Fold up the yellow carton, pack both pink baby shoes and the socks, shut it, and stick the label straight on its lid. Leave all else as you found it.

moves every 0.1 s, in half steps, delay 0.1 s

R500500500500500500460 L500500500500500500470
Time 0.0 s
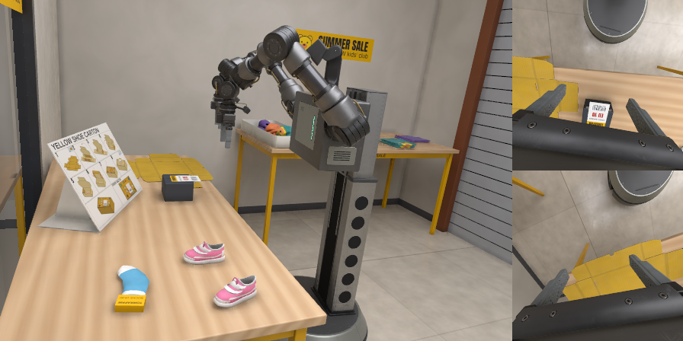C515 R460581748500600500524500403110e511487776 L477580643500600500524500403110e521479603

R494500495495498506460 L501500498500492500500
R486500489490494515460 L504502498500478500500
R472502480480486530460 L507504498500454500500
R457502470468478546460 L511506499499432502500e479518472
R445500463458472561460 L513508497499412502500
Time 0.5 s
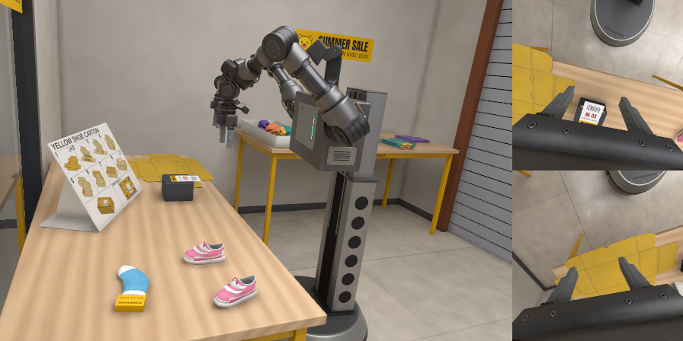C515 R456581745486599490531495405067e515490782 L478581642500600500545500411080e520480601

R439496458453470567460 L514510496499400502500
R446496462459474560460 L511508496499410502500
R461496471470482543469 L510506498499434502500
R472496477479486532500e514654534 L505504497500454500500
R479496478483488527500e491688514 L505504494502462501500
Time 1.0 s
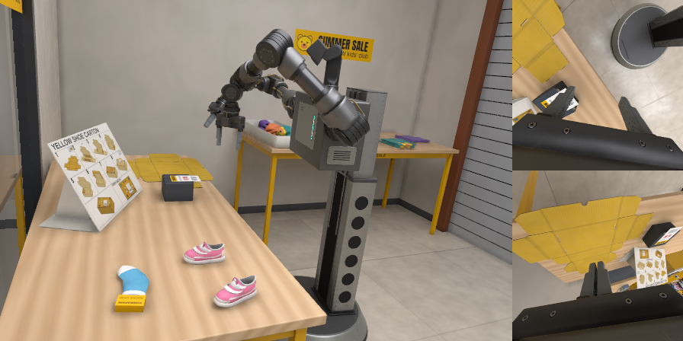C515 R444580737451574455555485417000e527525805 L481583642499600499592500460080e516484595

R481496479483488525500 L505502497502464501500
R480500486483490525500e499644489 L506504499500462500500
R469496478474482538500e515632481 L508506499499440502500
R459490464462474557500e523658465 L514508496499414502500
R453488454453466567500 L515508494500396503500
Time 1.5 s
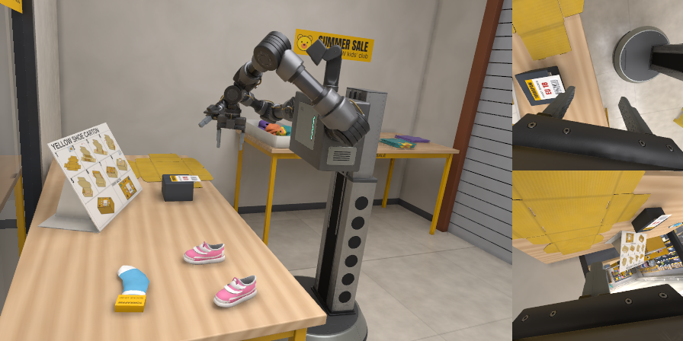C515 R437579731442549435569488429000e527564805 L482584641499600498600501501080e514486593

R453488447453462570500 L514510496500392503500
R461494424462454569500 L512510494502390504500
R474500402473446565500 L513512493502390504500e489518486
R497510377498444547500 L513510493502390504500
R518520363525446526500 L515510494502390504500
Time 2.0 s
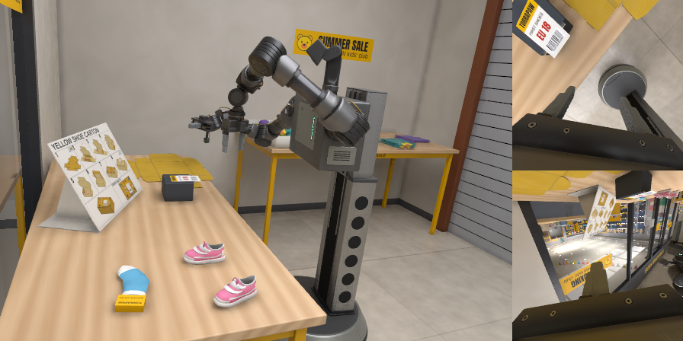C515 R428578713462494408591515461000e521594789 L486587640497600498559503581080e510491588

R535530361552452506500 L517510495502390504500
R547536366566456495500 L517510495502390504500e489518488
R552540369573460490500 L516510493503390505500e495508493
R552540372577462488500 L515510494503390505500e495508493
R551538377577462491500e371392377 L515510494505390504500e492514491
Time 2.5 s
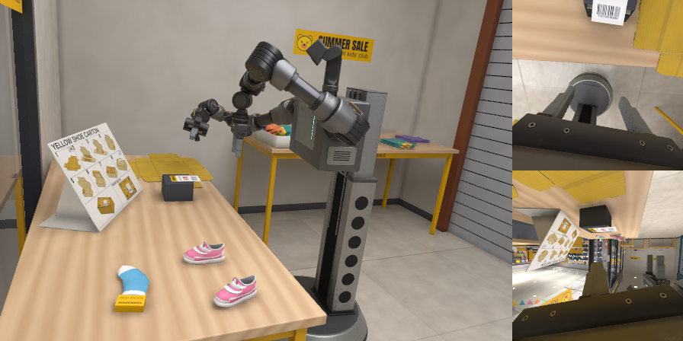C515 R438586679501537407597522510000e492580776 L489589639496600497470502595080e508496586

R550534378577462491500e377364356 L515510494505390504500e490518490
R546530386574464491500e398348337 L515510494506390505500e490518490
R545526390572466491500e421344312 L517510495506390505500
R535520412559472494500e454368321 L515510494506390505500
R524514439544480497500e479404357 L517510495505390504500e495510496
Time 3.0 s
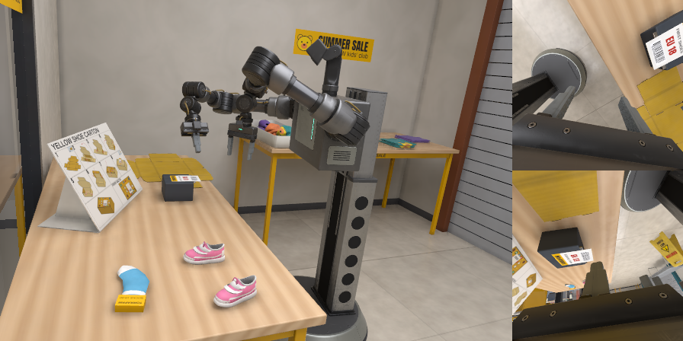C515 R450594650530581450589496546000e465549739 L493592638495600497405496532080e506499583

R512508469524488499500e496448417 L513508497505400504500e498504499
L512506502505414504500e498504499
L509506502503436503500
L506504499502458501500
L503502497502480501500
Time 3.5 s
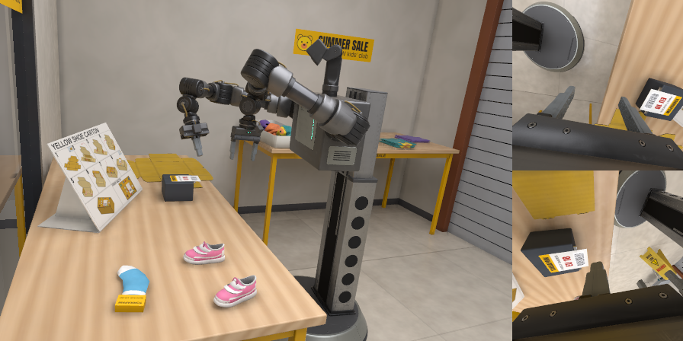C515 R452596645533588465585488551000e463536719 L496594637494600497409493460080e505502582

hold
L500500500500498500500
hold
hold
B500500499
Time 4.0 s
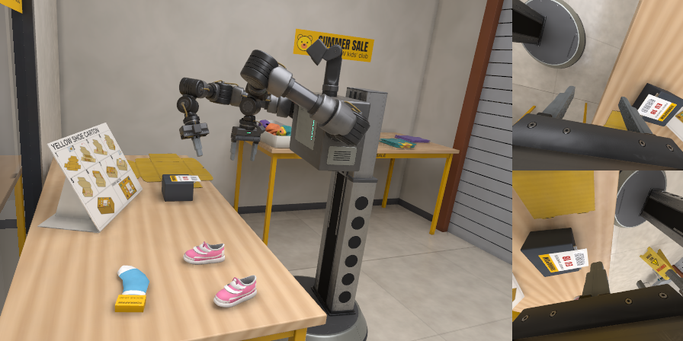C515 R452596644533587465585488551000e463536719 L496594637494600497411493454080e504502582

B501500495
B503500487
B505500479
R499500504 B506500471
L500500503 B507500465
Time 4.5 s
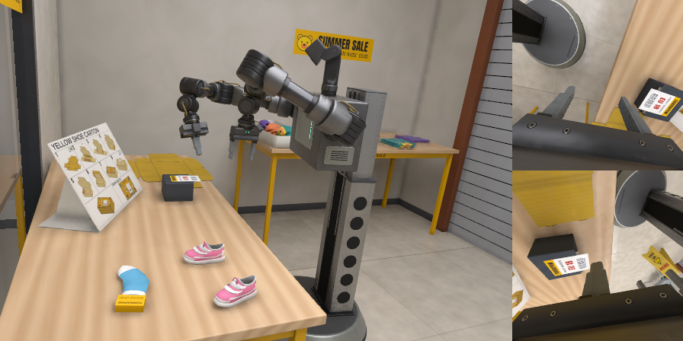C515 R450596650532588463587488547000e464536723 L494594641494600497409493458080e501502585

B509500458
B511500452
L499500502 B512499446
B513499440
R500500503 B514499436
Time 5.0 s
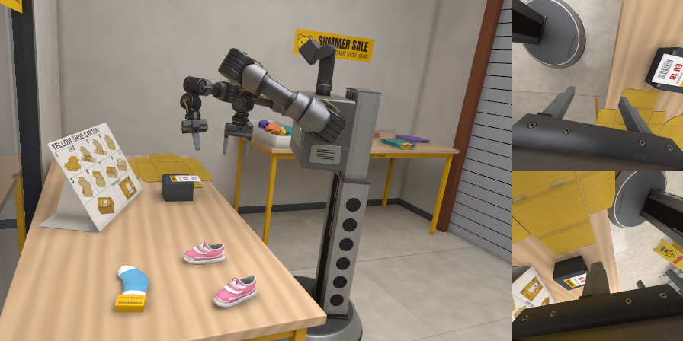C515 R446596675525588458594488531000e472536743 L487594657493600498403493475080e485502600

B515499431
B516499428
L502500501500502500500 B517499424
R500500503 B517499420
R500500503500502500500 L500500503 B517499420
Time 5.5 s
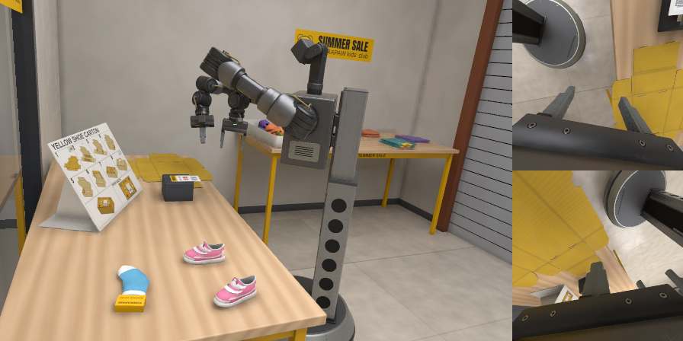C515 R447596712512588453599488504000e490536771 L482594685493600500400493503080e465502629

B518498418
B519498417
B518498419
R500500500 B518498418
B517498421
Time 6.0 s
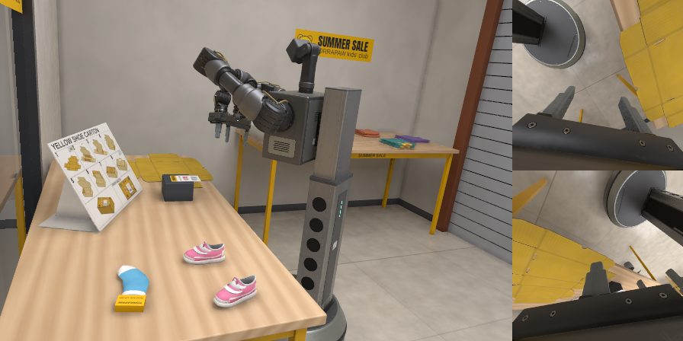C515 R461596754497587452595488472000e520536796 L486594717494600502406493535080e452502669

B517498422
B517498425
B516499427
B515499434
B514499435
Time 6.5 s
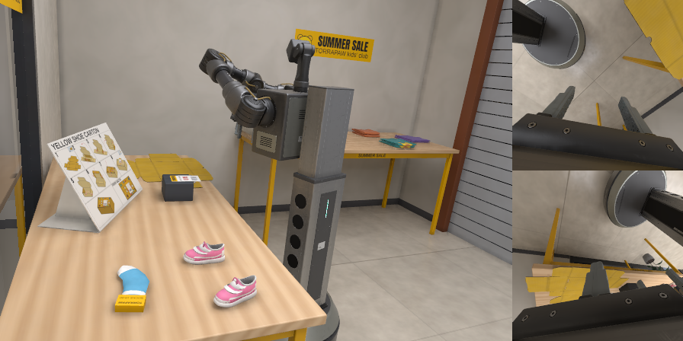C515 R485596786483587454583488446000e554536809 L498594743494600504420493560080e452502708

B513499440
B511499447
B510499452
R497500497 B509499458
B508499465
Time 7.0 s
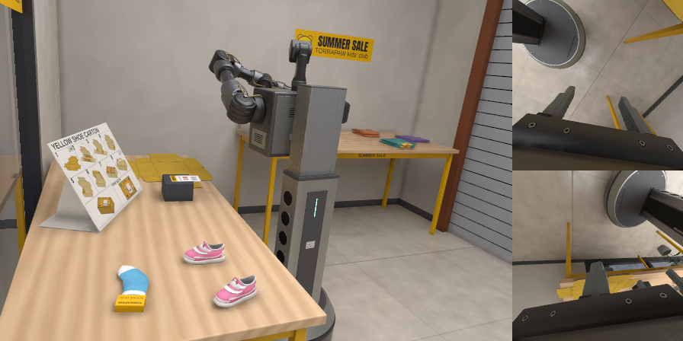C515 R508596804474587459570488430000e581536812 L511594760495600505434493575080e460502736

L498500499 B506499473
L497500497 B504499480
R498498499500498500500 L497498497500498500500 B502499487
R497498497 B501499494
B505499503
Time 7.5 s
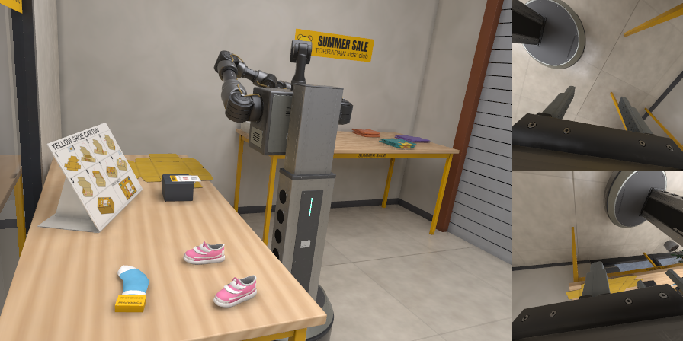C515 R517596810471587461565488425000e592536812 L517594765496600505440493580080e464502747

L498500499 B513499515
B522500530
R495504503498500499500 B531501544
L492504504 B539502555
B546502563
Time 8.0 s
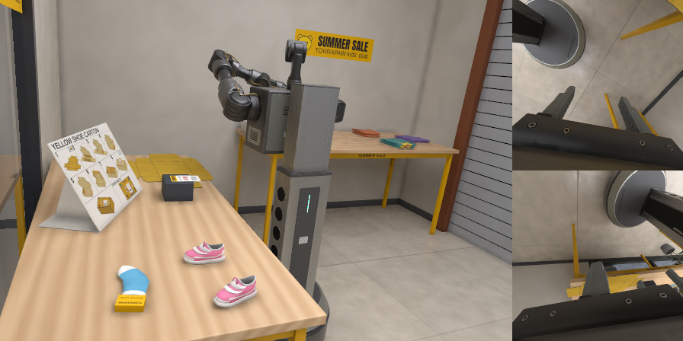C515 R501596816474587459571488431000e579536822 L505594771495600505433493574080e456502749

R496500499 L496500499 B552503570
B557504577
B561505581
B562505581
R497500497 B562506581
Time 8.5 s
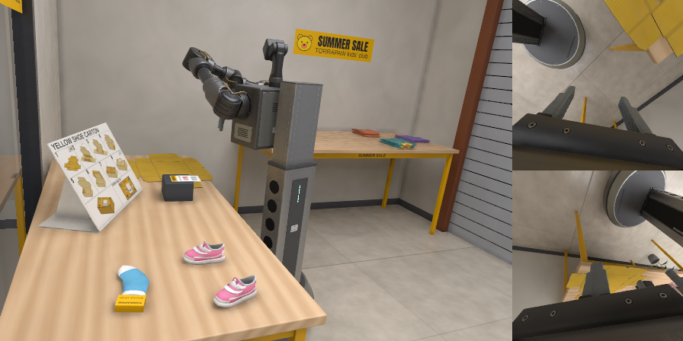C515 R450596823486587453587488452000e526536848 L465594781494600503416493554080e426502747

B561506579
B558505572
B553505564
B547504558
B540503548
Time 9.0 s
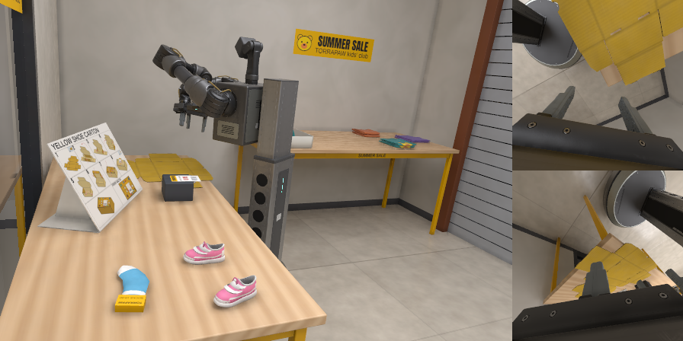C515 R396596815500587451597487478000e462536861 L423594779494600502404493528080e394502735

L504498498 B532503536
B523502527
R506498502 B514502514
L506498502 B504502506
B495502510
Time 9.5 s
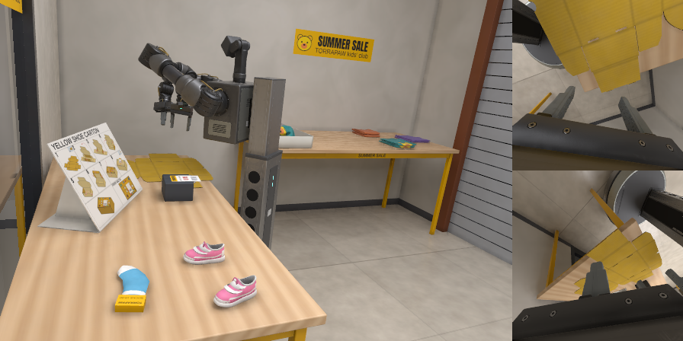C515 R376596808506587452599487489000e430536861 L406594775494600501402493518080e380502727

R506496499 B486501524
L502498494 B479501542
R499498492 B472500557
R499498492 B467499568
B462498576
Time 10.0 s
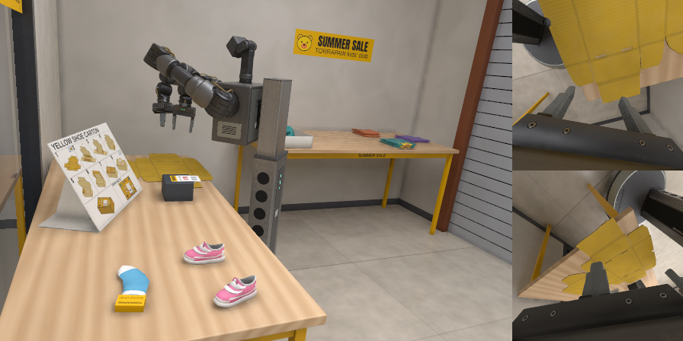C515 R378596791511587452599488500000e428536852 L412594762493600500400493507080e389502714

L503498500 B459498580
B458497582
B459497582
B462497575
B465497567
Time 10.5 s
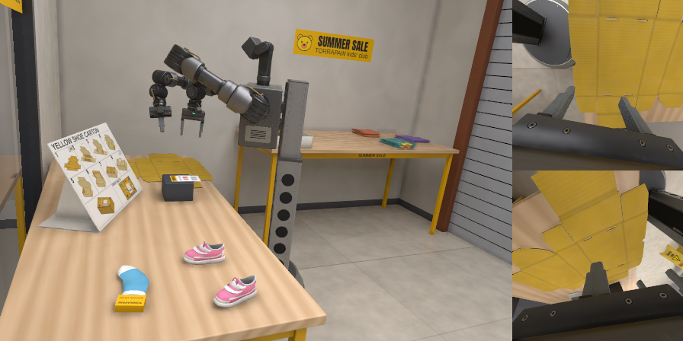C515 R389595750523587457596488527000e419536823 L429594732493600499402493480080e419502680

B470498558
B476498545
B485499530
R497502503 L496502502 B493499514
R495504506 L495502503
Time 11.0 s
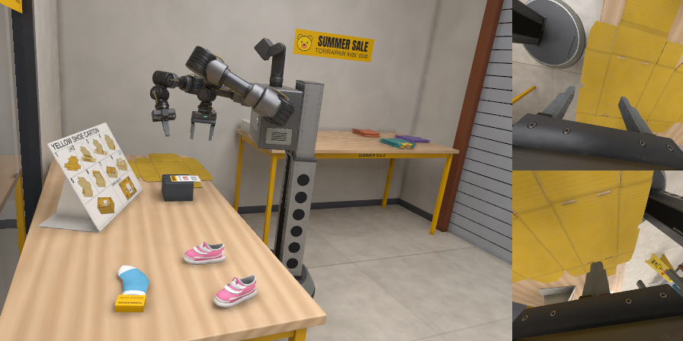C515 R400595728530588462590488542000e418536802 L443593716493600497407493463080e445502662

L496502505
hold
hold
hold
hold
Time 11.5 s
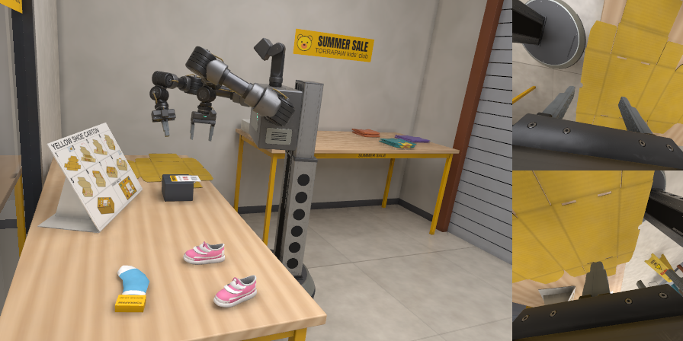C515 R400596729530587462590488542000e418536802 L443594717494600497407493464080e445502662

hold
R502522494e499506502 L502522501499500502500 B500500500
R506544487e498510499 L505548504499500504500
R506570479e498514493 L508576506497500507500
R506586477500498500500e497518485 L507592508497498510500
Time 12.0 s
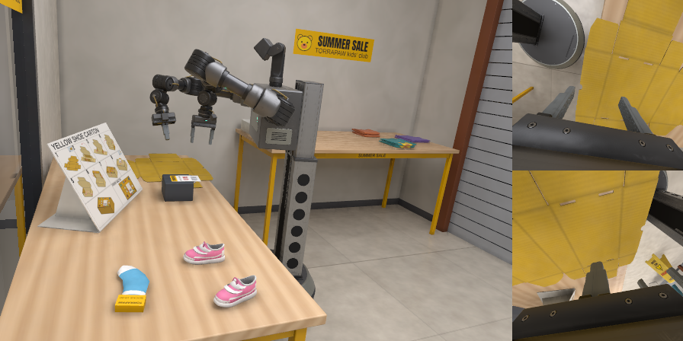C515 R400601727530587462590488542000e418537802 L443600718492600497407491464080e444505664

R507596475e494534479 L508602509497498510500
R507594475 L509600508497498510500
R506588477 L508592506498500509500
R506576479 L506580505497500507500
R503556487 L505558504
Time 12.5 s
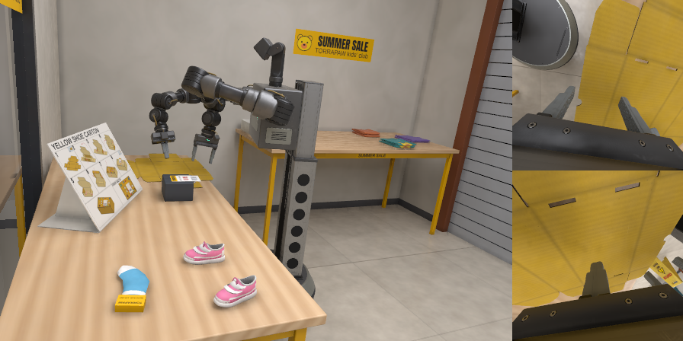C515 R402624722531587462589487543000e417546797 L445624719484599493409483463080e439522675

R502536494 L503538503
R501526498 L501526498502500501500
R501522498 L501524498
R500514500
L500506500
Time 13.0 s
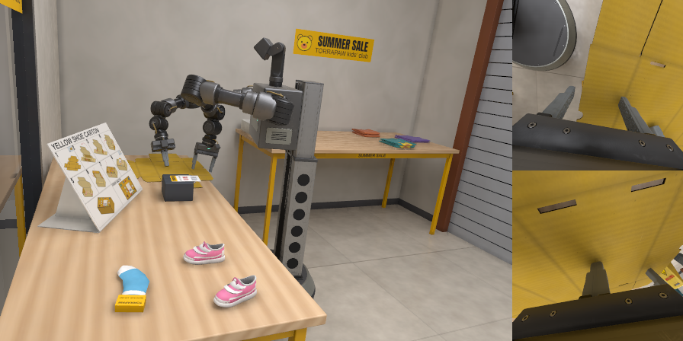C515 R403632720530587462589488543000e417553794 L446633720483598493409481463080e438531678

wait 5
L497500500
hold
hold
L498500499
hold
hold
R500518500 L488502496
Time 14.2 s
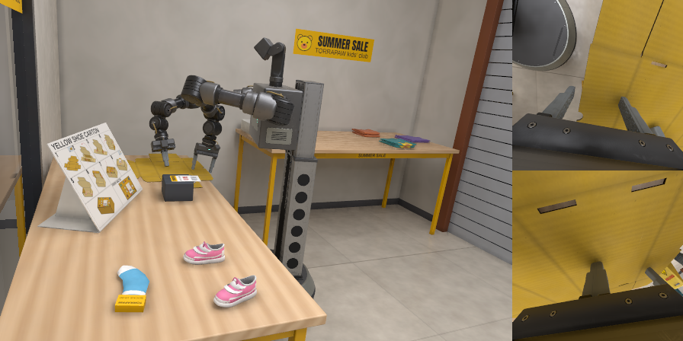C515 R403632720530587462589488543000e417553794 L445633720482598493409481463080e438532678

R502524501 L479504491
R504526501 L476502488
R509526502 L475500490
R510526500 L479490494
L479480494
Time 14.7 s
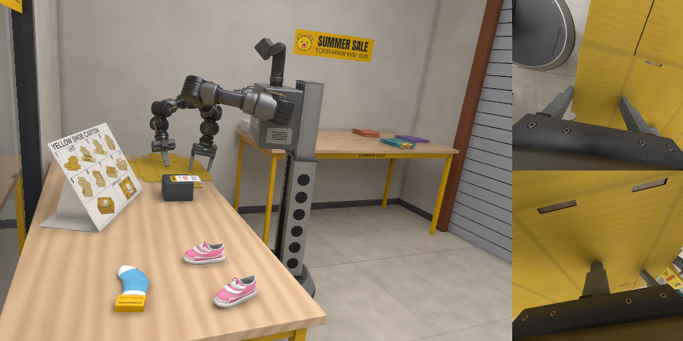C515 R403632720529587461590489543000e417553795 L442633718484598493409482463082e437532675

R510526500503498497500 L476468491e505464491
L472460490499498502500
L465452489501498498500
L457448486503498497500
L445448482503498497500
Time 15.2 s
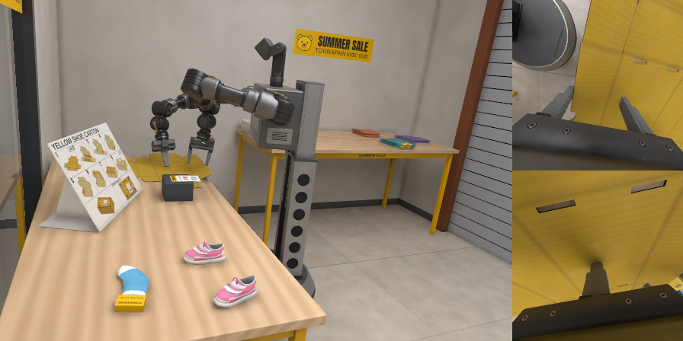C515 R402632720528588461590490543000e417553795 L439624717487599494408485464082e438525672

L434452477503498497500
L423462471501498498500
L420474469
L417492466500498503500
L417512466e498508483
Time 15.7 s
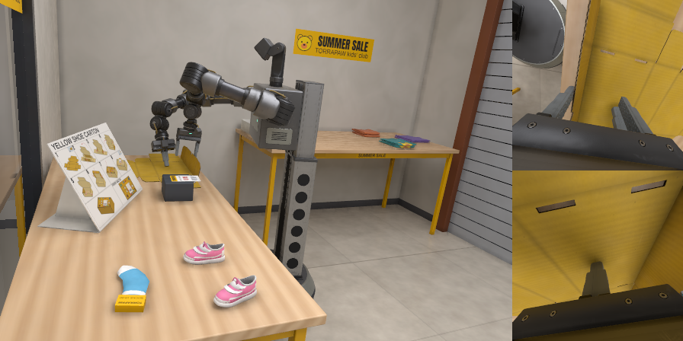C515 R402632720529587461590490543000e417553795 L424614711490599496408489463080e439518661

L423538468499498504500e493526492
L435556473e490540502
L454564481499500504500e489546507
L469558488499500504500
L479550491
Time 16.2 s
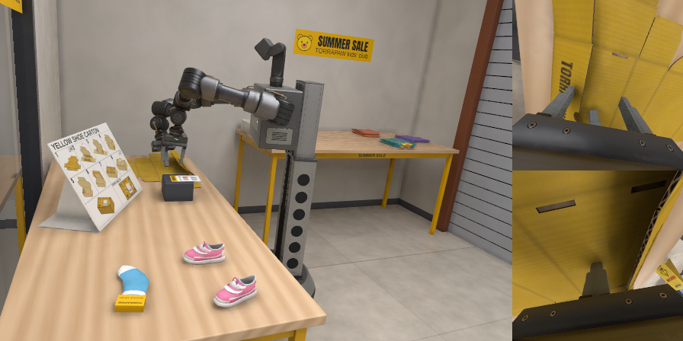C515 R402632720528588461590490543000e417553795 L410622705490599496408489463080e438524659

hold
R510526500
hold
hold
hold
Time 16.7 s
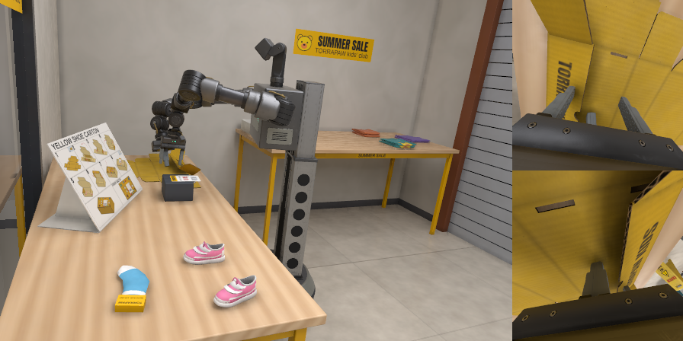C515 R403632720528588461590490543000e417554795 L409624705491600497408490462080e437526658

hold
R506524499 L503496500497500503500
R503520500 L516462505497500500500
R500514500 L531428512498500499500
R499502504506500499530 L540412514500500500480
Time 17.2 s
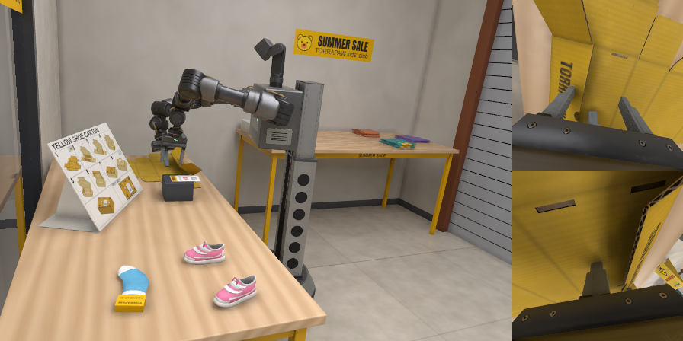C515 R402632720530587461589489544000e417553795 L411621705490599496408490462080e438525658

R496466517512500504500 L546424509498500499500e518436497
R495430535518502509500 L555446498495500496500
R498410553525504517500e501406527 L580470487492498491500
R510418567530506520517e506398528 L602486479490496487486
R521434582538514520500e511392524 L605496469487486484500e512472502
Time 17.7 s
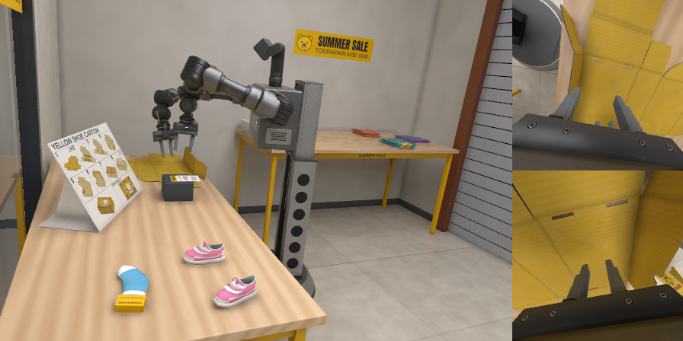C515 R402619728522594473591490540037e417542797 L426607705494600493408492462053e441512657

R532450593545524518500e519390515 L592500459485474483500e512472502
R543468602549534516500e522392502 L572502455487464481500e506486492
R549480604548542513500e523406490 L557502456488458483500
R553488600547544512500e522424479 L545506454487454484500
R553490597545542511500e520436470 L541506456487454484500
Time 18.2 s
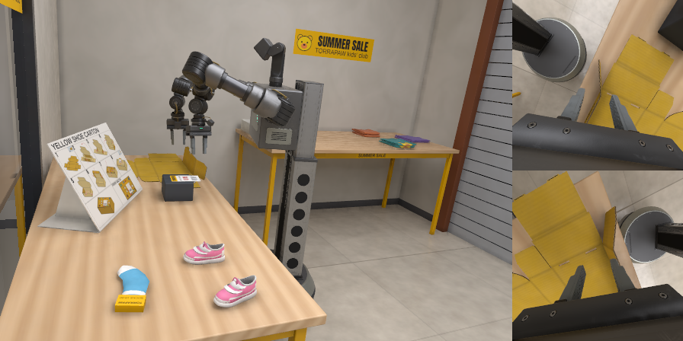C515 R411609752505600507599494512046e421517801 L445606696511598483420499440046e443508655

R544490582539536509500e518448465 L535504464490462487500
R535492562529526506500e511468473 L526502475493474489500
R520496532516514503500 L514502486495486493500
R508500512507506501500
hold
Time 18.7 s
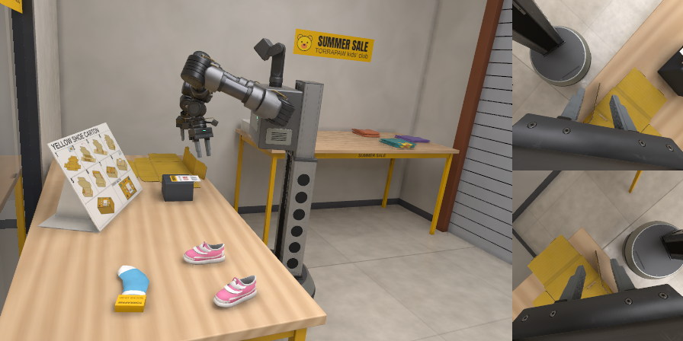C515 R420607767503595530599500489046e425506796 L452607689524595481438500422046e443511649

R500502500
hold
hold
hold
L502502501
hold
